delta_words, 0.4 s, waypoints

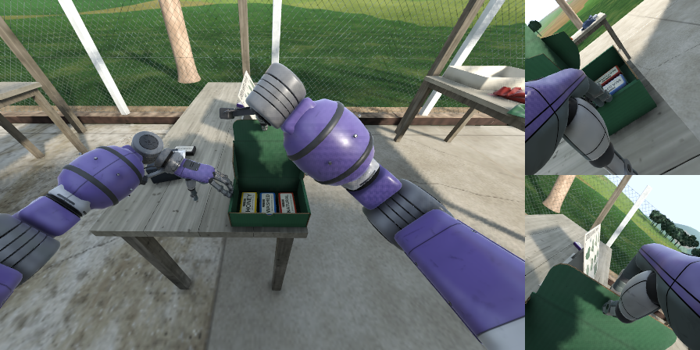R 6 229 449, 0 91 42, 1 -42 91, 0, tips 15 41 124, 18 53 125, 5 54 125, -13 55 122. L -162 431 365, 20 98 0, -98 20 2, 96, tips 15 12 123, 21 -105 125, 4 -106 125, -12 -106 122. Base. Head 0 43. Camera 1290, 0 68 73, 100 0 0

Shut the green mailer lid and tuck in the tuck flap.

R right 1 near 1 tipaway 2t504530485i502482492m500492496r501495498 L left 1 down 7 tipleft 2 close 9t500500500i500499499m499509502 B500500500
